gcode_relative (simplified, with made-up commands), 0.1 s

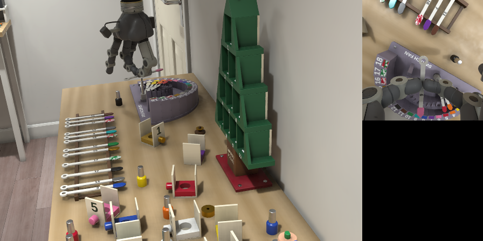R 727 38 112, -1 -1 -100, 7 100 -1, 1, tips 0 -13 158, 30 106 170, 0 11 161, -30 106 170. Camera -6 -944 513, 61 68 -41, 72 -69 -6

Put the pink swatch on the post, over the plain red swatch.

G91 G1 X18.2 Y10.6 Z-1.3 A-0.2 B-0.2 C1.9 S0.0
